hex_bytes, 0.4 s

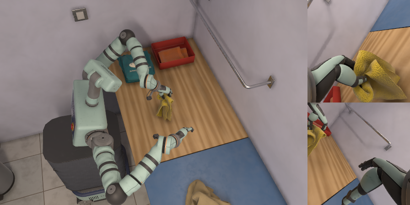R 147 1223 648, 26 94 23, 70 -34 63, 81, tips 12 -10 103, 18 89 104, 3 89 106. L 64 1291 946, 4 99 12, -99 6 -12, 9, tips 16 -30 105, 18 -51 104, 3 -52 104. Base. Camera 2265, 0 82 57, 100 0 0

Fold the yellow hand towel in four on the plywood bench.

8008008008008008000008008008008008008008008008007EA6F58E67A581580AFFF800800800800800800800800800800800800
